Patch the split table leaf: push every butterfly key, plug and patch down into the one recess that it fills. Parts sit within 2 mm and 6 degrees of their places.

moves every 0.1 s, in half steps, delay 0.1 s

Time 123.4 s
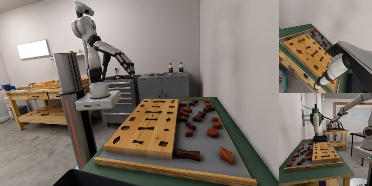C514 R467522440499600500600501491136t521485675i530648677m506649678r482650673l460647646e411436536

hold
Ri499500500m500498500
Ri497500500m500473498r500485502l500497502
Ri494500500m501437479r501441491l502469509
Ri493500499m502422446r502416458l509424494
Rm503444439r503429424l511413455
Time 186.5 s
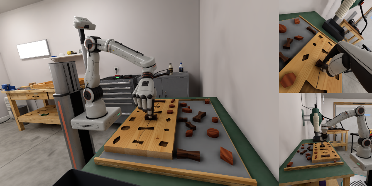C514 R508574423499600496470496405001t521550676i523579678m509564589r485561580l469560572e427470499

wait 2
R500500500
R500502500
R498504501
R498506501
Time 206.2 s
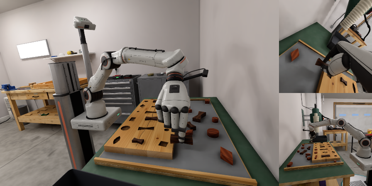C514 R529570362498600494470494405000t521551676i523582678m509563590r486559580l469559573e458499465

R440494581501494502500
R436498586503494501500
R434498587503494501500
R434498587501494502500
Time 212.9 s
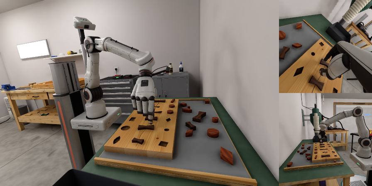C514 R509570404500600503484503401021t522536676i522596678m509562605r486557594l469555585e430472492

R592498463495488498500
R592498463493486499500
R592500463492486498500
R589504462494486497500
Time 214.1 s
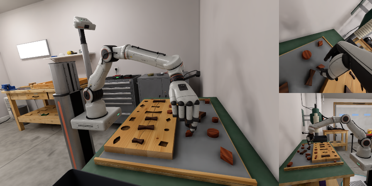C514 R547576388499600495502495400021t522536676i522596678m509562605r486557594l469555585e456489478

hold
R498514501
R498530501t500504499i500496499m500500499r500500499l501501499
R498532501t500502500i500498500m500500501r499500500l501500500
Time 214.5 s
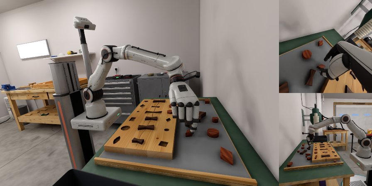C514 R547578388500600495502495400021t522537676i522596678m509562605r486557594l470555585e456489478

R498520501499498498500t500504500i500496500
R498508501
Rt500503500i500496500
Rt500503499i500496499m500500499r500501499l500500499
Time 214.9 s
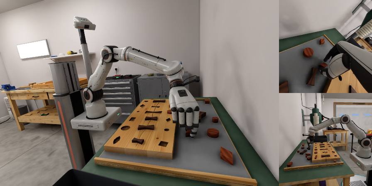C514 R547582388500600494503494400015t522541676i522593678m509561606r485557594l470555585e457490477

Rt499500500i499498500m500501500r500501500l500501500
Rt499503500i500496500
hold
Ri500495500
Rt500503500i500496500l500499500
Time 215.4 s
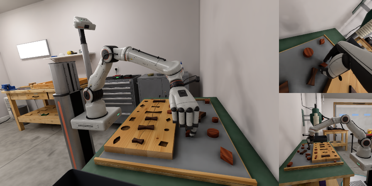C514 R547582388500600494503494400010t521544676i522588678m509562605r486558594l470556585e457490477

Rt500503500i500495500
Rt500502500i500498499
Rt501506498i501493497m500500497r500500497l501501497
Rt501511497i502489496m500499495r500500496l501501496
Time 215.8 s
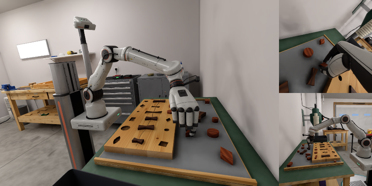C514 R547582388500600494503494400008t521545677i522586679m509562606r486558594l469555585e456490477

Rm500499495r500500496l502501496
Rt501512497m500500495r500500496l501501496
Rm500500495r500500496
Rr500501496l500501497
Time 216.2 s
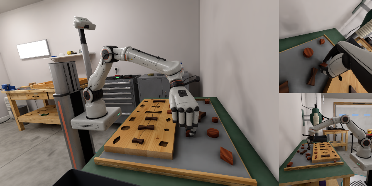C514 R547582388500600494503494400007t521545676i523584677m509562600r486557589l470556580e457490477

Rm500500496r500501496l500501497
Rm500500496r500501496l500501497
R498496501
R498484501m500500496r500501496l500501497
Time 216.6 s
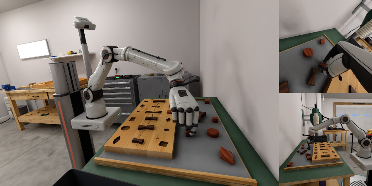C514 R547582388500600494503494400007t521545676i523584677m509562595r486558584l469558576e457490477

R497468502
R493448508500496500500m500501497r500501497l500501498
R489440517500490500500m500501497r499502498
R480450534500480500500
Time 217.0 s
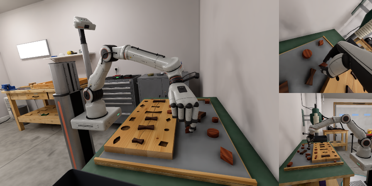C514 R547576389500600494504494400007t521545676i523585677m510563591r486559580l469559573e455488479

R472470548500472500500
R467486555500468500500
R465494556500466500500
R467498555502466499500
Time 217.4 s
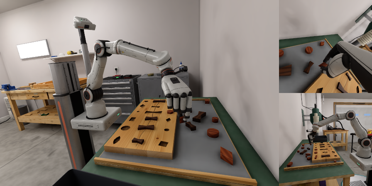C514 R541569398501600494523494403007t521546676i523585678m510563589r485560579l469559573e443479486

R465500556502466499500
R465500556502466499500
R467504552502468499500
R472514541502474499500
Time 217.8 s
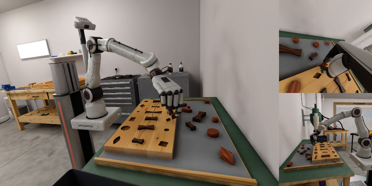C514 R534569410503600494547493412007t521546676i523585677m510563589r485560579l469559573e430472493

R480524530503480501500
R488522516
R494516506502496499500
R498508501
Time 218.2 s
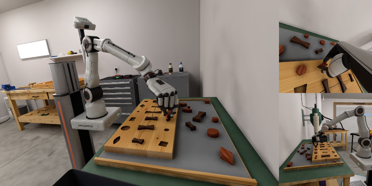C514 R530573417503600495560494420007t521546676i523585678m510563589r485560579l469559573e424470497

R500502500502500499500t502512497
hold
R498498501
hold
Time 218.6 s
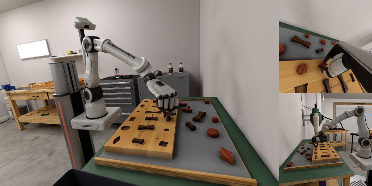C514 R530575417504600495561494421007t521546676i523585678m510563589r485560579l469559573e425470496

hold
R498500501
R497502502501500502500
R497506502
R498506501
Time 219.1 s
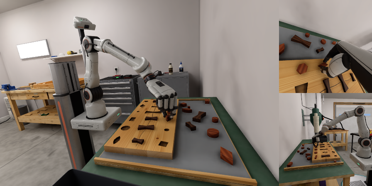C514 R530575417503600496561495421007t521546676i523585678m510563589r485560579l469559573e425470496

R500506500
R500504500
hold
hold
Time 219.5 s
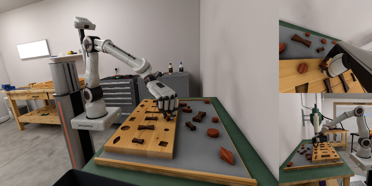C514 R530576417503600496561495421007t521546676i523585678m510563589r485560579l469559573e426470496

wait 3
Rt501506499i500495499
Rt499500500i500499500
Rt500499500i500501500
Rt500498500i500501500
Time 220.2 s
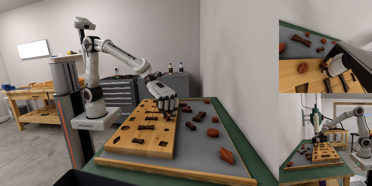C514 R530576417503600496561495421007t521546676i522586678m510563589r485560579l469559573e426470496

Rt500498500i500502500
Rt500497500i500502500
Rt500493500i499506499m500499506r500500504l501498503
Rt500493500i499506500r500498505l500498504
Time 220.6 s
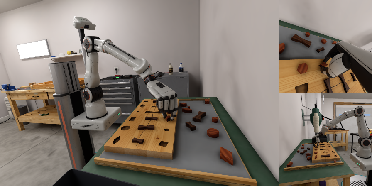C514 R530576417503600496561495421011t521544676i522588678m510563589r485560579l469559573e426470496

Rt500493500m499499511r500497510l501497508
Rm499500506l501499504
R497494502t501494501i500502500r500500505
R497486502m500500503r500500503l501500502
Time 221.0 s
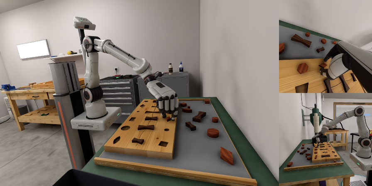C514 R530576417503600496561495421019t521538676i521594678m509562597r486558587l469556579e426470496

R494478506503500501500t501499501m500500503r500500503
R489478513506500503500t500503500m500500503r500500503l500500502
R486484519507500505500m500500503r500500502l500500503
R481494524509500509500m500500503
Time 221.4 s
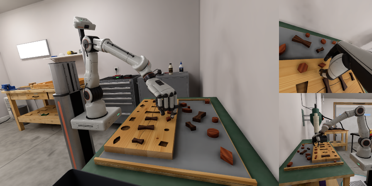C514 R529573419502600498560497420024t522534677i522596678m509562601r486558592l469556582e424470497

R484504520507500508500m500500503
R491512512505500504500l501499501
R494512506
R498506501
